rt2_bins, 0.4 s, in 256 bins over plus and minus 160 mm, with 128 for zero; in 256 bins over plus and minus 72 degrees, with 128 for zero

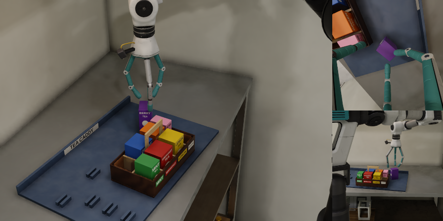R 401 -544 123, -1 1 -100, 9 -100 -1, 63, tips 0 -65 200, 21 12 199, -21 12 200. Base. Camera 445 659 869, -7 -83 -55, -100 9 0

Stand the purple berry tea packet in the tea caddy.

0 129 120 127 128 128 117 164 128 128 128 128 128 128 128 128 128 128 128 128
